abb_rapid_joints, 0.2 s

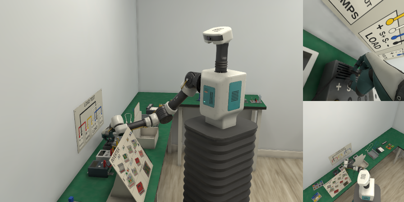R joints 12 36 64 -7 -68 53, 386 -640 68, -24 -17 -96, 47 -88 4, 2, tips 17 34 106, 19 58 108, 7 44 68, -10 42 60, -22 40 54. Torso joints 451. Base. Camera 1105 1036 920, -52 -80 -30, -84 54 -1
MoveAbsJ [12.3,36.1,63.8,-6.8,-67.7,53.4], vmax, fine, tool0;
g_MoveTo 1.9;
Set_thumb [17.4,33.9,105.9];
Set_index [18.5,57.6,107.8];
Set_middle [6.7,43.9,67.7];
Set_ring [-9.9,41.8,59.7];
Set_little [-21.8,40.4,54.0];
Set_torso [450.6];
Set_base [0.0,0.0,0.0];

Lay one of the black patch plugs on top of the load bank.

MoveAbsJ [12.6,36.4,62.6,-6.9,-68.8,55.5], vmax, fine, tool0;
g_MoveTo 0.0;
Set_thumb [17.0,35.0,105.3];
Set_index [18.5,53.6,106.8];
Set_middle [6.7,44.0,67.9];
Set_ring [-10.0,41.9,59.8];
Set_little [-21.5,40.8,53.6];
Set_base [0.1,0.1,0.0];
